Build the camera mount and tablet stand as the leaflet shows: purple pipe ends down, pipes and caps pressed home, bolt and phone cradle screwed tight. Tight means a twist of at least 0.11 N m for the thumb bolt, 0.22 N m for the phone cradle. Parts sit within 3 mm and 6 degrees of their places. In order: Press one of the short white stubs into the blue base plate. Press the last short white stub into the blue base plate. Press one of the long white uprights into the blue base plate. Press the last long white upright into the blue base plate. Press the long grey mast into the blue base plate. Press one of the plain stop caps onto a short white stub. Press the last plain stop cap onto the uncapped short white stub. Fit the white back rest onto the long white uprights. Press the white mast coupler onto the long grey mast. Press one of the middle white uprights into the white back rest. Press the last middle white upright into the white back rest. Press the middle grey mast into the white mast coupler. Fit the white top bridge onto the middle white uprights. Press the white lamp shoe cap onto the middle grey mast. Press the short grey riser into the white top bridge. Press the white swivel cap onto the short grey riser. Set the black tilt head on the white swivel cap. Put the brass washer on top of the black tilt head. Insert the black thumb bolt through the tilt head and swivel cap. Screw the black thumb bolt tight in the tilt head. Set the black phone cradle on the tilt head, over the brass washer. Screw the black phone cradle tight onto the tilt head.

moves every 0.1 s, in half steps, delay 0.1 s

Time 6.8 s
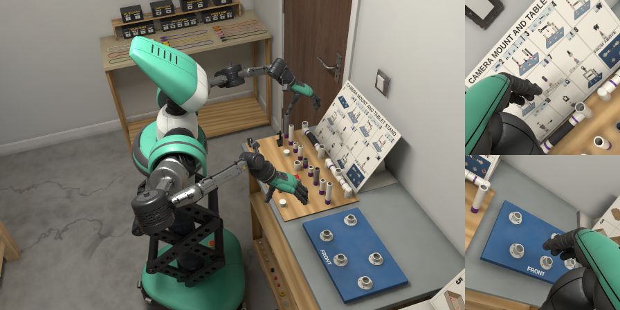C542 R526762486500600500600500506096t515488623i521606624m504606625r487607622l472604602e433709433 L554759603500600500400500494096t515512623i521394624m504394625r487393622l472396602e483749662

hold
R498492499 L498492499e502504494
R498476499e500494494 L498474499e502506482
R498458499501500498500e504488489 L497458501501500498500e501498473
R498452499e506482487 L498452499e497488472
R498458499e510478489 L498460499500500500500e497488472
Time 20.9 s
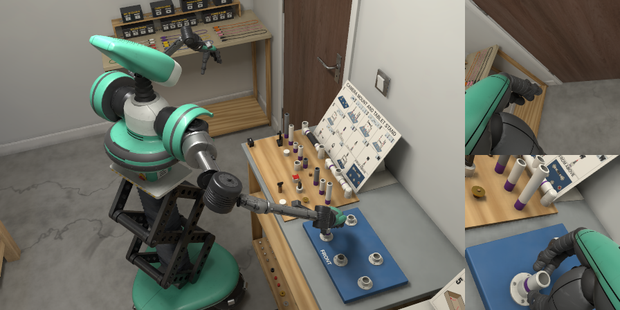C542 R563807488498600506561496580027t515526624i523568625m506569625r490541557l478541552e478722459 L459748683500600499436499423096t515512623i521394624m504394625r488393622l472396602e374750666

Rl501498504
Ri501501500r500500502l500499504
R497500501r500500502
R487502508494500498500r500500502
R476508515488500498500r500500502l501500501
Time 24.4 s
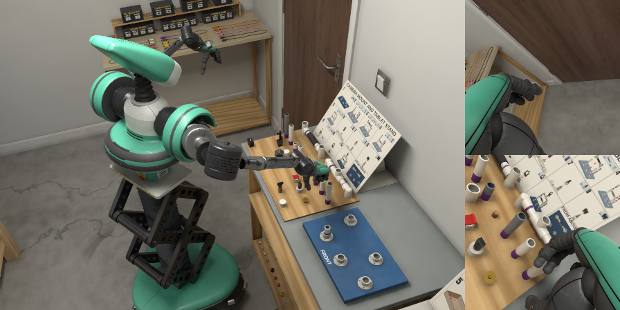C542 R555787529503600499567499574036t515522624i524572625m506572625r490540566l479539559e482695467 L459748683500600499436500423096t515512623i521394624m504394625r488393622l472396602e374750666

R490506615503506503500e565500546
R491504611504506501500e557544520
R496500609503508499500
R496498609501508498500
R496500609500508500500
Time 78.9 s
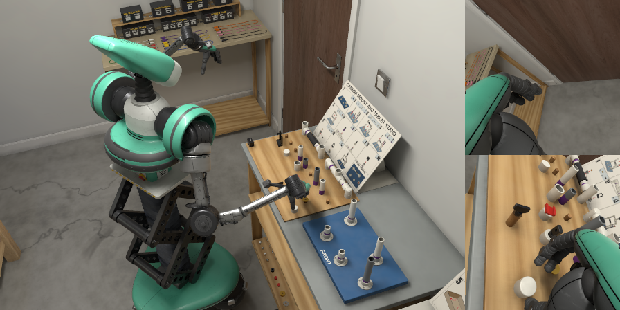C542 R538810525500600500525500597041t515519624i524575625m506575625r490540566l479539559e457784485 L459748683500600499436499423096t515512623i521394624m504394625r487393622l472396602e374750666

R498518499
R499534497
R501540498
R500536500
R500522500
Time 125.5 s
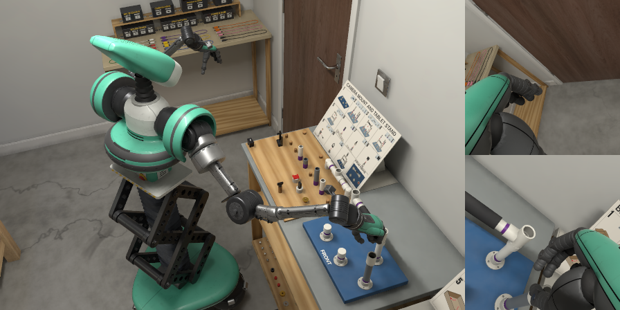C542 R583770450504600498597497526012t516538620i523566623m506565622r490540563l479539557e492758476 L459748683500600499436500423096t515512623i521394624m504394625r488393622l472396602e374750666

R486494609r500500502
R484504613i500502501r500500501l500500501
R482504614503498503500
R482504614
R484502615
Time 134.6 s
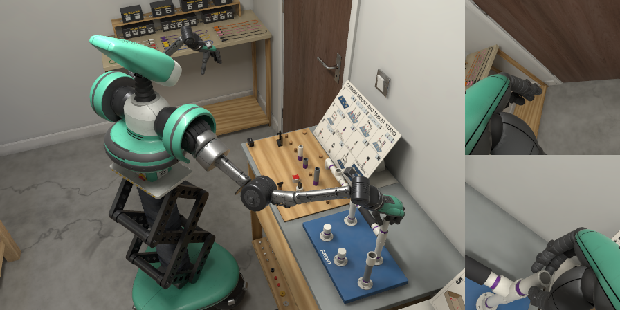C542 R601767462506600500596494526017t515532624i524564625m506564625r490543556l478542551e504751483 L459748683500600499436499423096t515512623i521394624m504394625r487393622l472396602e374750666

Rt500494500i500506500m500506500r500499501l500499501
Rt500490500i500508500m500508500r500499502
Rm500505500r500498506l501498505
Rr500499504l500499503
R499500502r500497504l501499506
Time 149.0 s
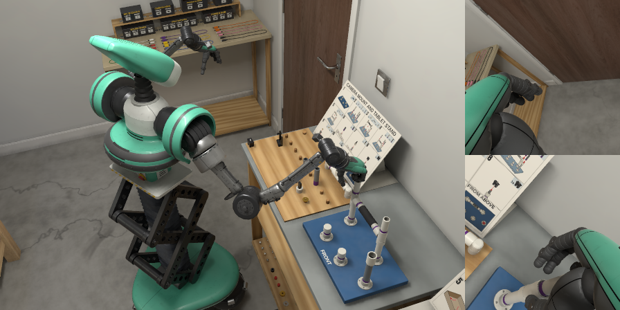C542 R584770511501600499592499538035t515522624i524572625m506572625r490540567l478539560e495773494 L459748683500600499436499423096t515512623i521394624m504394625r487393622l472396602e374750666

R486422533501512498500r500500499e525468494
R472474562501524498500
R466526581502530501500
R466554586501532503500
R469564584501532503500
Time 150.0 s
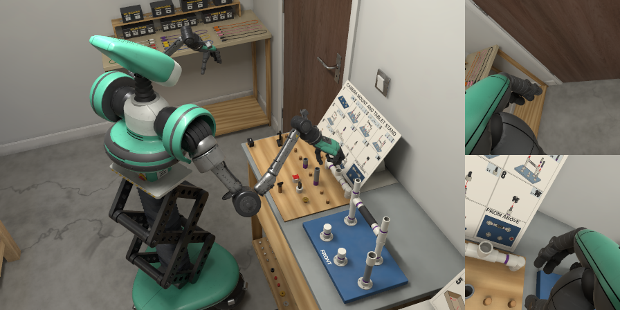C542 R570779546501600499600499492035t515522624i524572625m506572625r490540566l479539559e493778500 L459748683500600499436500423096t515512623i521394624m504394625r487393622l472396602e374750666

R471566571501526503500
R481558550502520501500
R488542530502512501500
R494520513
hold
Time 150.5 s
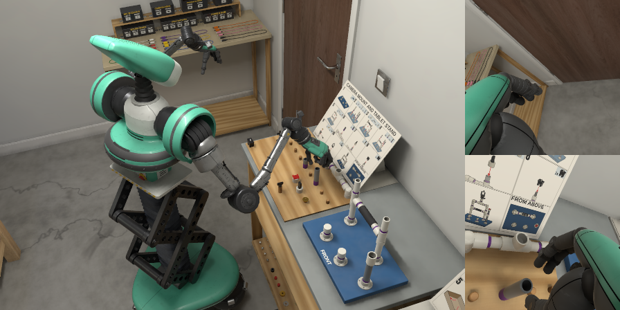C542 R564793560500600500597500475035t515522624i524572625m506572625r490540566l479539559e490784508 L459748684500600499436499423096t515512623i521394624m504394625r487393622l472396602e374750666

hold
hold
R502520501
R504542499e489504490
R503552499
R503544499
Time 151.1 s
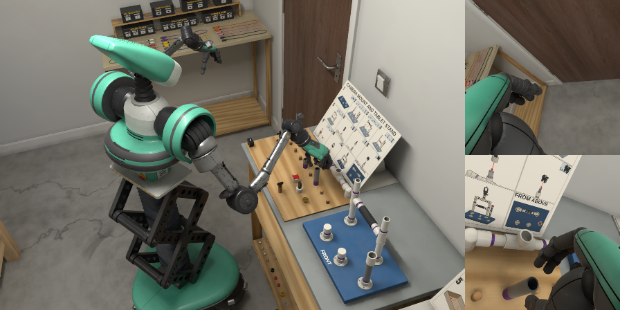C542 R565798560500600500597500475035t515522624i524572625m506572625r490540566l479539559e488785507 L459748684500600499436499423096t515512623i521394624m504394625r487393622l472396602e374750666

R500526500500500500500
hold
hold
hold
Rt500504500i500495500m500495500
R500500500t500510500i500489500m500490500
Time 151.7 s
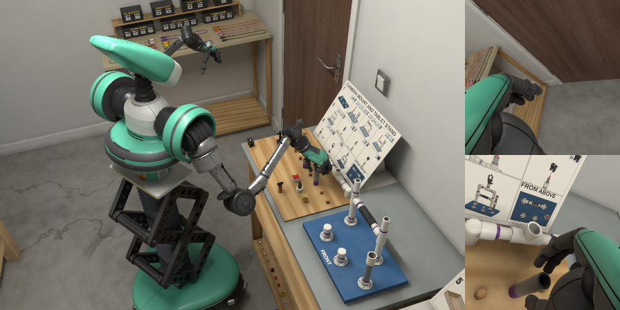C542 R565803560500600500597500475035t515522624i524572625m506572625r490540566l479539559e486785507 L459748683500600499436500423096t515512623i521394624m504394625r487393622l472396602e374750666

Rt500510500i500489500m500489500
Rt500503500i500498500m500499500
Rt501514496i499493498m500494498r500501498l500500498
Rt503528489i498487495m499488494r500500497
Rt504535484i497482493m499482492l501500497
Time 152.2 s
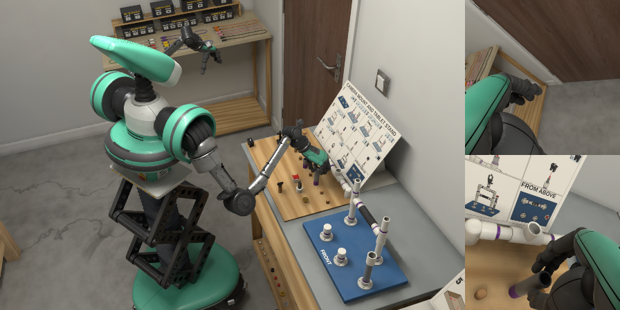C542 R565803560500600500597500475015t515533623i524562625m506563625r490540565l478539558e486785507 L459748683500600499436499423096t515512623i521394624m504394625r487393622l472396602e374750666

Rt504532485i497483493r500500497
R500482500t503530486i497482493m499482492r500500497l501501498
R500450500t503528487i497483493m499483492r500500497l501501498
R500416500t502525489i497485495m500485494r500500497l500500498
R500398500t502522491i498489496m501488495l500500498
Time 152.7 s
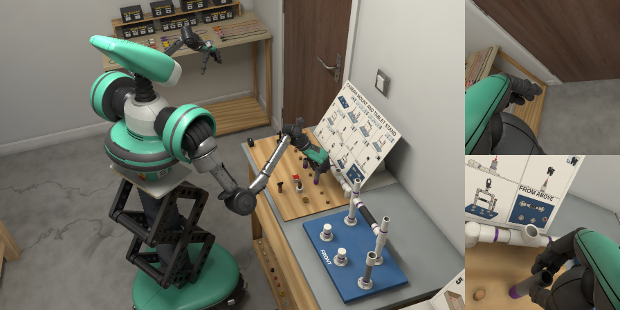C542 R565797560500600500597500475011t516535623i524560625m504561624r490540561l479540555e490784508 L459748683500600499436499423096t515512623i521394624m504394625r487393622l472396602e374750666

R499388496t501519493i498490497m501490496r500501497l500500498
R502388488t501516494i499491497m501491496l500501498
R506400464t500513495i498492497m501492496r500501498l500501498e548452485
R510422434t500512496i499493498m501493497r500501499e533450448
R515444408t500511497i498494498m500492497r500501499l500501499e509462436
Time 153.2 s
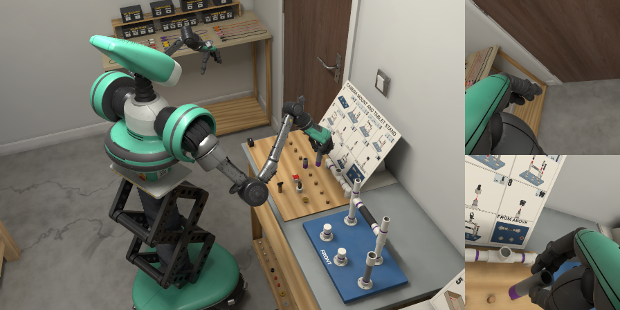C542 R566770555500600500597500475013t515534623i524560625m506562625r490541557l478541552e501774506 L459748684500600499436499423096t515512623i521394624m504394625r487393622l472396602e374750666

R517466394498500499500t501515495i498493497m500491496r500501499e487486445
R519476390t501516494r500501499
R519482390r500502499
R519480388t502518494i499493498m500490496
R518480388499500497500t502521492i499491497m499488495
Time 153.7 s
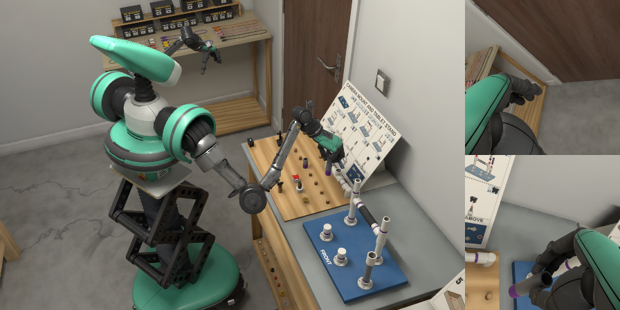C542 R571762528500600500597500475013t515533623i523560624m506562625r490543556l478542551e497772496 L459748683500600499436499423096t515512623i521394624m504394625r487393622l472396602e374750666

R518480386t502522492i498490497
R519480388t502521492
R519480388t502520493i498491497
R519480390t502519493
R519480388t502518494m501489496
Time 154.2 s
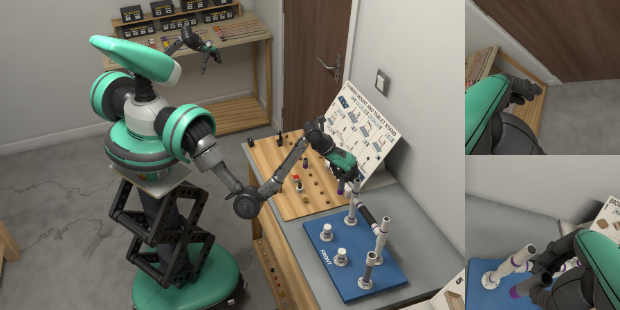C542 R575757501501600500597499475012t515534623i523560625m505562625r490543556l478542551e496771492 L459748683500600499436499423096t515512623i521394624m504394625r487393622l472396602e374750666

R519480388497502497500t502516494i498492497m501490496e503474473
R519480388
R519480388t501515495i499493498m500491496
R519480388t501514495i499494498
R519480388
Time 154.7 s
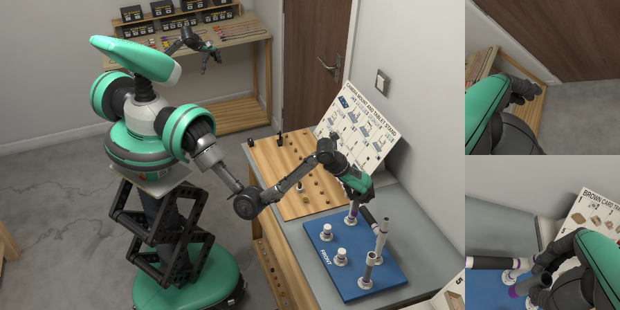C542 R581753472502600500597498475013t515533624i523560625m506562625r490543556l478542551e497764486 L459748683500600499436500423096t515512623i521394624m504394625r487393622l472396602e374750666

R519484390
R519490388
R516506404t501516495
R511530436497500497500
R505538466
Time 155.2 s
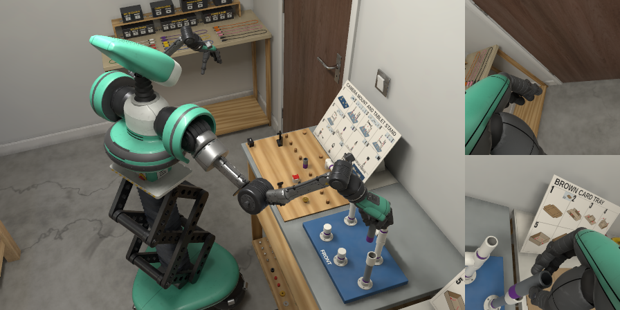C542 R586751443502600500597498475013t515533623i524560625m506562625r490543556l478542551e502751481 L459748683500600499436500423096t515512623i521394624m504394625r488393622l472396602e374750666

R503524486
hold
hold
hold
R501504503497500501500
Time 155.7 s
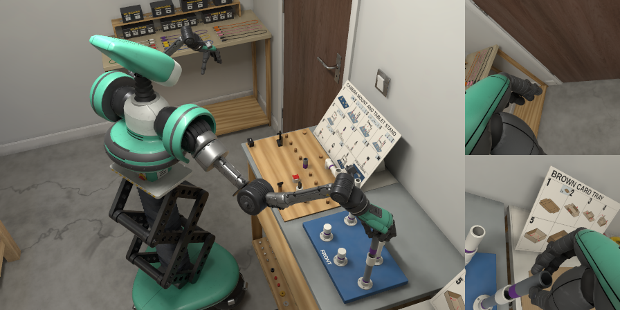C542 R586755440504600499597496475013t515533624i524560625m506562625r490543556l478542551e501753481 L459748683500600499436499423096t515512623i521394624m504394625r487393622l472396602e374750666

R503510503497500503500
R503514503
R501512503
R500508500
R500506500
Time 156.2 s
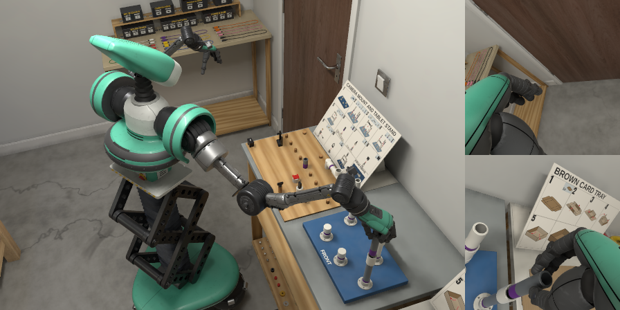C542 R587758441502600498597497475013t515533624i524560625m506562625r490543556l478542551e501754482 L459748683500600499436499423096t515512623i521394624m504394625r487393622l472396602e374750666

R500508500
R500510500
R500512500
R500514500
R498516499
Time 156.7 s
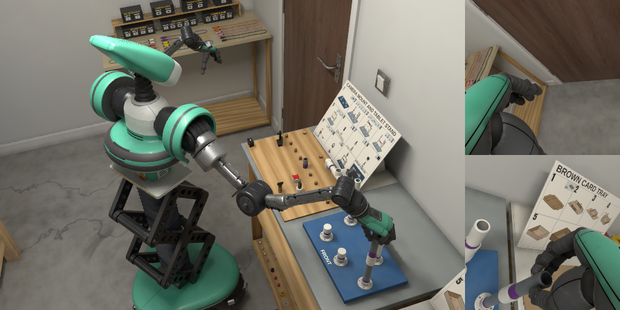C542 R587760441502600498597497475013t515533624i524560625m506562625r490543556l478542551e500755482 L459748683500600499436499423096t515512623i521394624m504394625r487393622l472396602e374750666

R498516499
hold
hold
hold
R500500500t501511497i499495499m500493497
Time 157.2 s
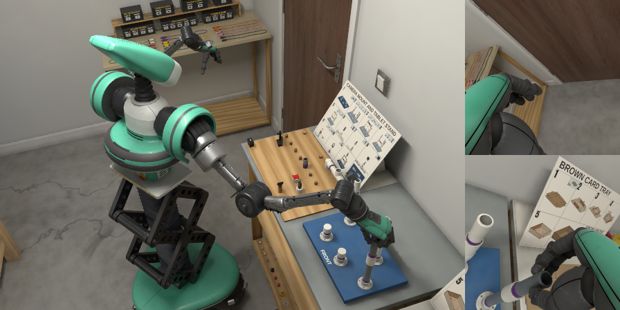C542 R587763441502600498597497475013t515533624i524560625m506562625r490543556l478542551e500757483 L459748683500600499436499423096t515512623i521394624m504394625r488393622l472396602e374750666

Rt500504499i500498500m500497499
Rt500499500i500501500m500501500
Rt500499500m500501500
Rt500499500i500502500m500502500
Rt500498500i500503500m500502500
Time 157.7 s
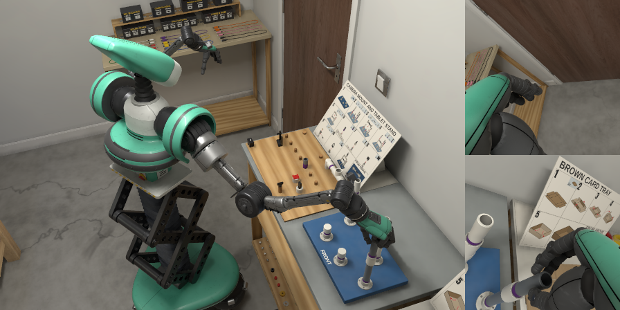C542 R587763441502600498597497475017t515531624i524562625m506564625r490543556l478542551e500757483 L459748683500600499436499423096t515512623i521394624m504394625r487393622l472396602e374750666

Rt500494500i500507500m500506500r500499501l500499501
Rt500491500i500509500m500508500r500499502l500500503
Rm500506500r500498506l500499504
Ri500504500r500499504l501497504
Rr500499507l501498505
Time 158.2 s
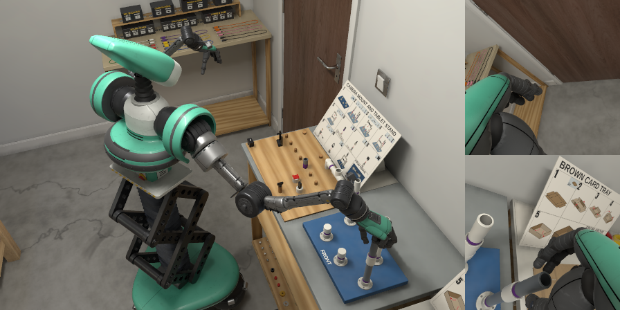C542 R587763441502600498597497475034t515523624i524571625m506572625r490541560l478541554e500757483 L459748683500600499436499423096t515512623i521394624m504394625r487393622l472396602e374750666

Rr500499505
R499500502r500499503
R502502513501500503500r500500502l500500502
R502506524505500504500
R500508530
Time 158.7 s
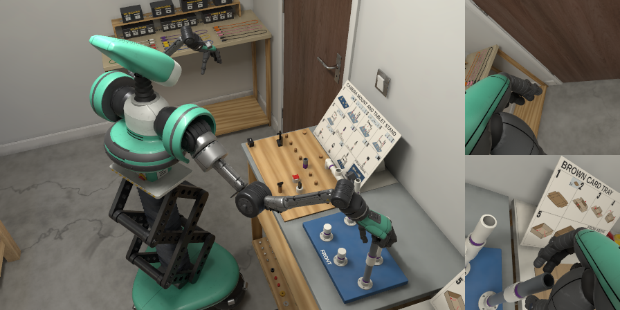C542 R587764442501600498597499475036t515522624i524572625m506572625r490540566l478539559e500757483 L459748683500600499436500423096t515512623i521394624m504394625r487393622l472396602e374750666

R496512530
R495516521
R497518509e490512499
R497522501
R498524499
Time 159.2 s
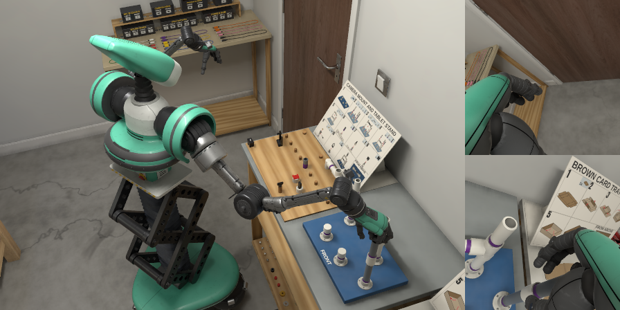C542 R586768448501600500597499475036t515522624i524572625m506572625r490541566l478539560e498761484 L459748683500600499436499423096t515512623i521394624m504394625r487393622l472396602e374750666

R498524499
R500530500
R501532498r499499500
R501532498504502506500
hold
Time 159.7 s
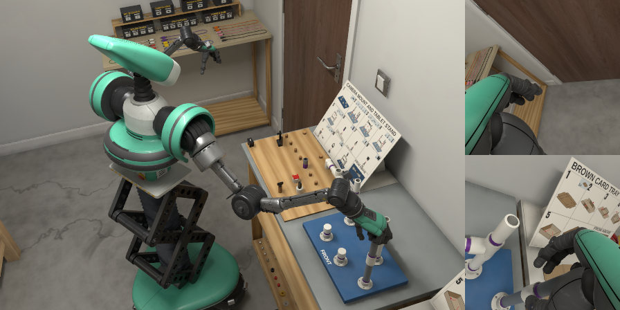C542 R586768448503600497597497475036t515522624i524572625m506572625r490541566l478539560e497763484 L458748684500600499436500423096t515512623i521394624m504394625r487393622l472396602e374750666

hold
R498500499505500504500t500497500i500503500m500503500
R500466500
R502424505502500501500i500503500
R500398519499498497500
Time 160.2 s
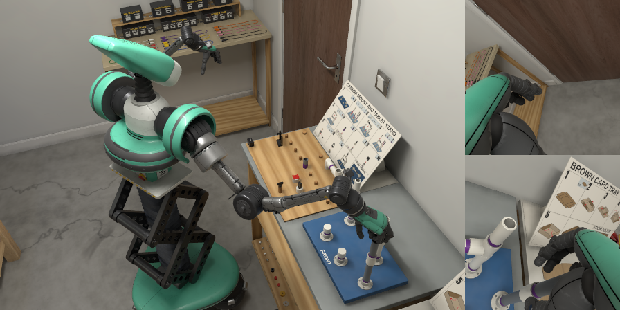C542 R587764448501600498597499475040t515519624i524574625m507575625r490540566l478539560e498761484 L459748683500600499436499423096t515512623i521394624m504394625r488393622l472396602e374750666

R497410552499494497500
R499438582498490499500
R503472602499486502500
R505494609502484501500
R502506611502484501500e497518509
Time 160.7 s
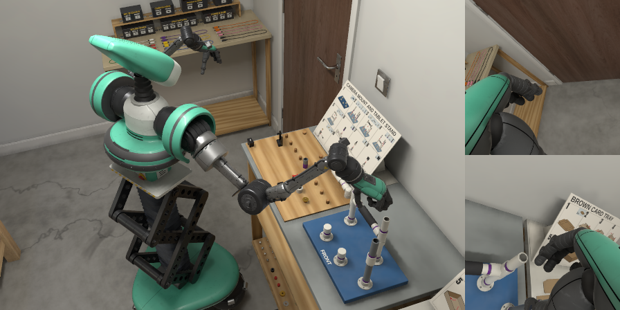C542 R587748465502600497598497482042t515519624i524575625m507575625r490540566l478539560e502756484 L459748684500600499436500423096t515512623i521394624m504394625r487393622l472396602e374750666

R501506613502484501500
R501504614501484503500
R501504614503484503500
R501506614504486501500
R501506614504484501500
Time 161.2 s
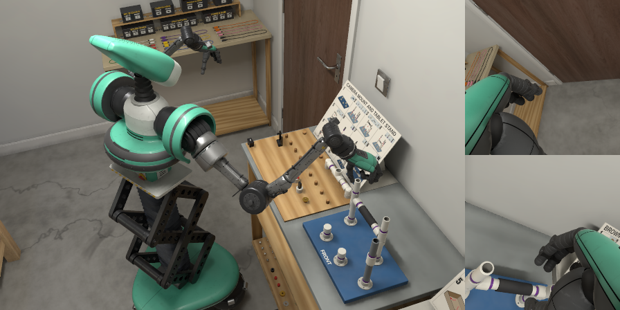C542 R587749497502600498600498497042t515519624i524575625m507575625r490540566l478539560e503759488 L459748683500600499436500423096t515512623i521394624m504394625r487393622l472396602e374750666

R503506615502484501500
R503504613502484501500
R501504613502484501500
R501502613502484501500
R501504614504484501500e522474510
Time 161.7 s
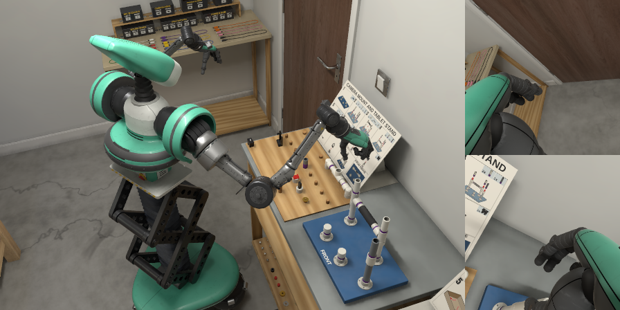C542 R587750523501600498600499509042t515519624i524575625m507575625r490540566l478539560e506758491 L459748683500600499436500423096t515512623i521394624m504394625r487393622l472396602e374750666

R501504614504486501500
R501506613502486501500
R502508611502484501500
R503528602504486501500
R502554587504488501500
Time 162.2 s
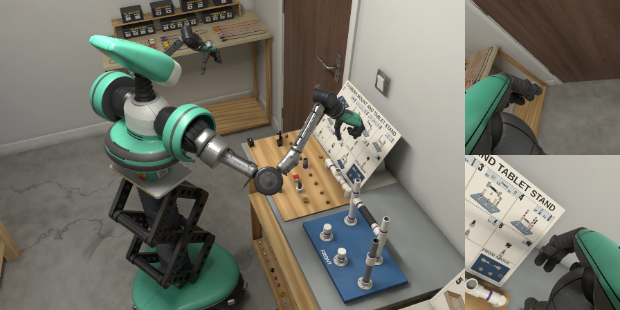C542 R587752552500600498598500522042t515519624i524575625m507575625r490540566l478539560e513749495 L459748683500600499436500423096t515512623i521394624m504394625r487393622l472396602e374750666

R501582558503492499500
R501602528503496499500
R501612509
R500612500
R501612498
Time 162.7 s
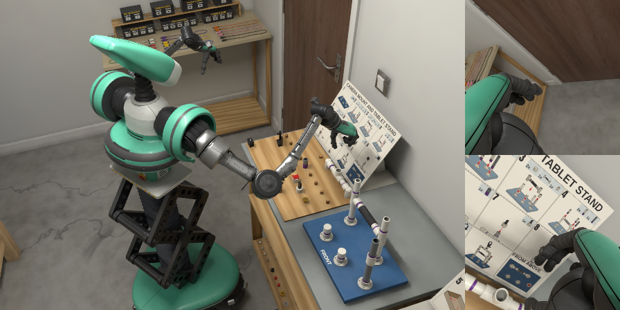C542 R587775562500600500596501526042t515519624i524575625m507575625r490540566l478539560e511757498 L459748683500600499436499423096t515512623i521394624m504394625r487393622l472396602e374750666

R500610500
R500594500
R498572499
R498538499
R498514499
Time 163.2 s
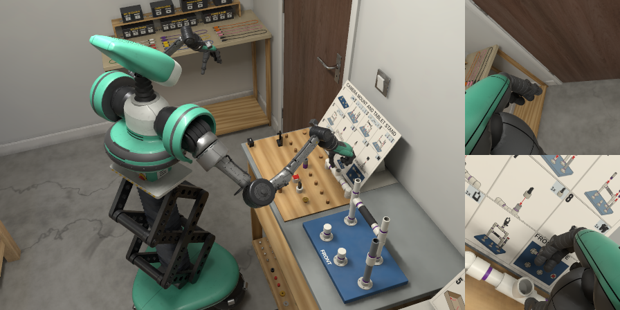C542 R587799562500600500596501526042t515519624i524575625m507575625r490540566l478539560e504766497 L459748683500600499436499423096t515512623i521394624m504394625r487393622l472396602e374750666

hold
hold
R502518501
R504536501500498500500
R502544501
R500538500
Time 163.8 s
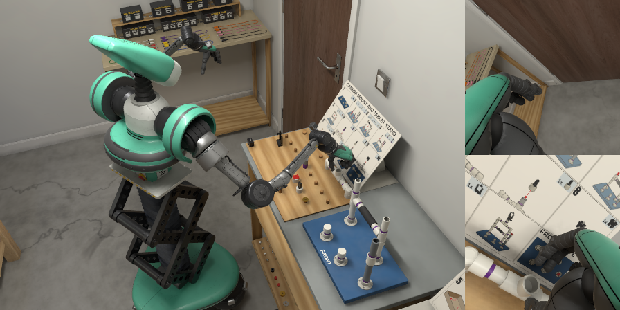C542 R588803562500600500596500527042t515519624i524575625m507575625r490540566l478539560e503768497 L459748683500600499436500423096t515512623i521394624m504394625r487393622l472396602e374750666

R498524499
hold
R500500500
hold
Rt500503500i500498500m500497500
Rt500508500i500492500m500491500
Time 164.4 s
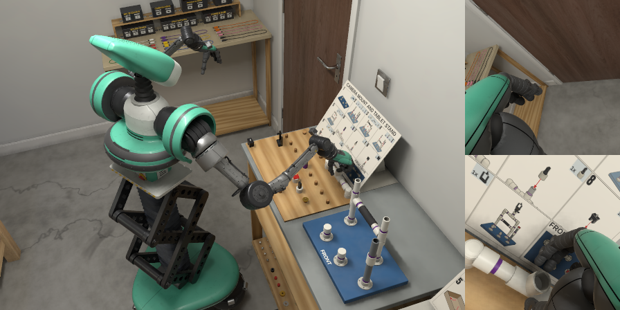C542 R588809562500600500596500527042t515519624i524575625m507575625r490540566l478539560e502769498 L459748683500600499436499423096t515512623i521394624m504394625r488393622l472396602e374750666

Rt500505500i500494500m500495500
Rt501510498i499496499m500496498r500501499l501500499
Rt500500501i500499500m500498500r501500500l501500500
Rt500502500i500496500m500496500
Rt500501501i500497501
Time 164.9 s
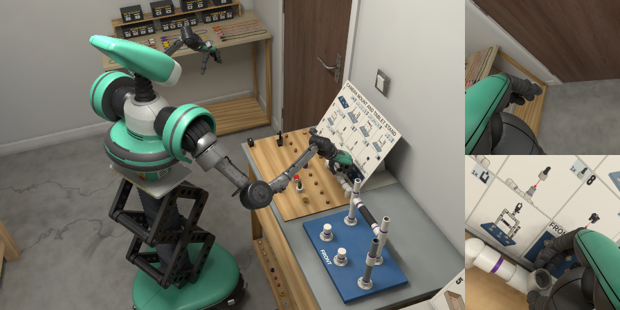C542 R588809562500600500596500527026t515528623i524569625m506568624r490540566l479539559e502769498 L459748683500600499436499423096t515512623i521394624m504394625r487393622l472396602e374750666

Rt500503500i500496500m500497500
Rt501512497i499496499m500495498r500500499l500500499
Rt503525491i498489496m499488495r500500497l500500497
R500494500t503529488i498487495m499486493
R500466500t502525491i499489496m499488495r500500497l501500497
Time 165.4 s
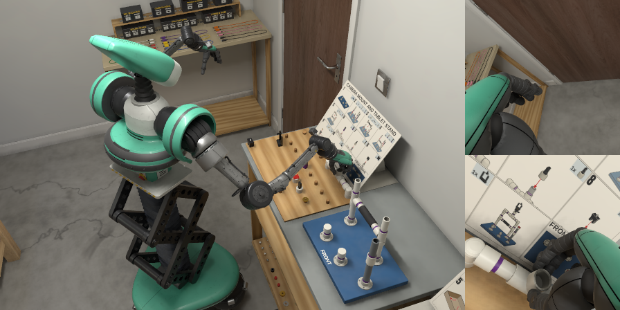C542 R588809562500600500596500527020t515530623i523565625m506565625r491540564l479539557e502769498 L459748683500600499436499423096t515512623i521394624m504394625r487393622l472396602e374750666

R500430500i499488497m500486495r500500497l501501497
R500402500t502523492m500487495e522466491
R498386499t501521493i498490497m500488495r499500497l500500498
R498380499t501518494i498492497m499490496r499500497l500500498
R499382502t501515496i498494498m499492497l500500498
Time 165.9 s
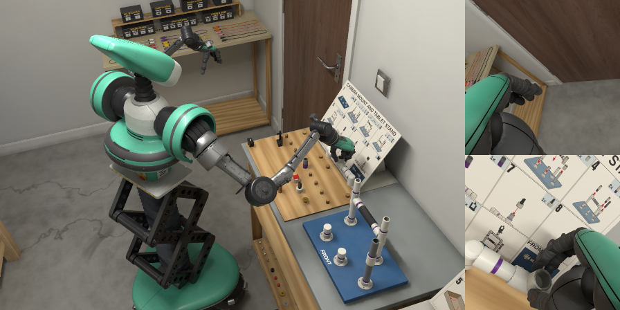C542 R588788562500600500596500527020t515530624i524565625m507565625r490540560l479540554e506763496 L459748683500600499436499423096t515512623i521394624m504394625r488393622l472396602e374750666

R500384500t501513496r500501498l500501498
R500382500
R498382499t501513496r500501499l500501499
R499382497t501514496r500501499l500501499
R501386485t501516495i500493498m500491496
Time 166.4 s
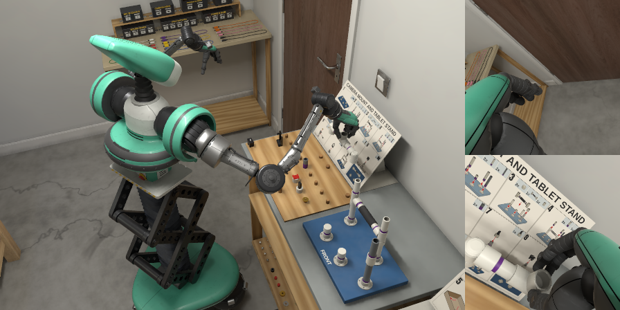C542 R588758562500600500596500527021t515529624i523565625m506565625r490541557l478541552e514752499 L459748683500600499436499423096t515512623i521394624m504394625r487393622l472396602e374750666

R505396468t501517495i500492498r500501499
R507424437i499492498r500501499
R509456406r500502499
R511482388
R513494384
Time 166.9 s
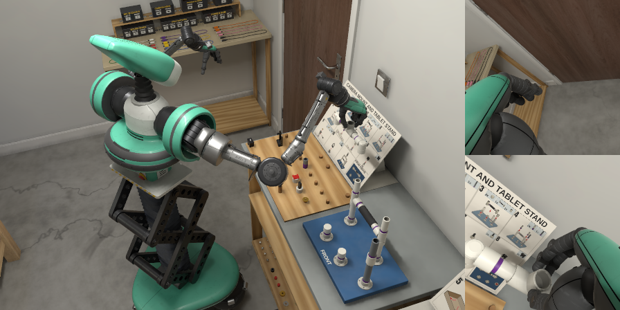C542 R589738547500600500596500527021t515529624i524565625m506565625r490543556l478542551e516741497 L459748684500600499436499423096t515512623i521394624m504394625r487393622l472396602e374750666

R513500384
R513500384498502499500
R511500383
R511500383
R511500381
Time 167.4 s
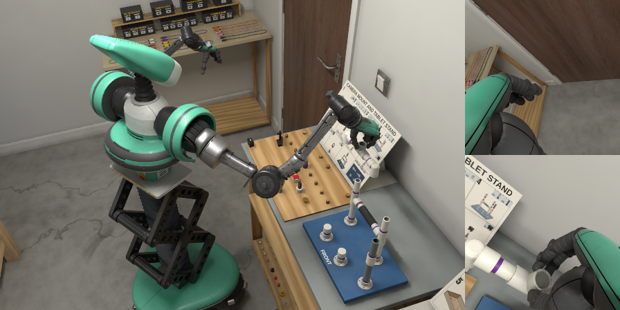C542 R593738517500600501596500527021t515529624i523565625m506565625r490543556l478542551e512747492 L459748684500600499436499423096t515512623i521394624m504394625r487393622l472396602e374750666

R513502384
R513506384
R512514392t500516495i499493498m500491497r499500500
R509534418
R504546451
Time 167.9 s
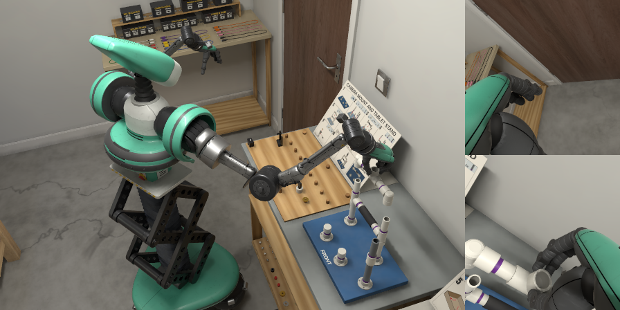C542 R596741487500600501596500527021t514529624i523565625m506565625r490543556l478542551e511746489 L459748683500600499436500423096t515512623i521394624m504394625r487393622l472396602e374750666

R501536477
hold
R500500500
hold
R498500499498502499500t501515496
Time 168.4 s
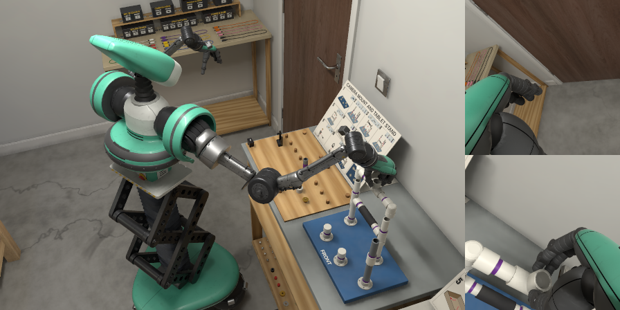C542 R596746484500600500596500527021t514529624i523565625m506565625r490543556l478542551e510749489 L459748683500600499436499423096t515512623i521394624m504394625r487393622l472396602e374750666

R496506499499504497500
R492514497501506498500
R494514498501506498500
R496512499
R497508501t502514496i499494499m500492497
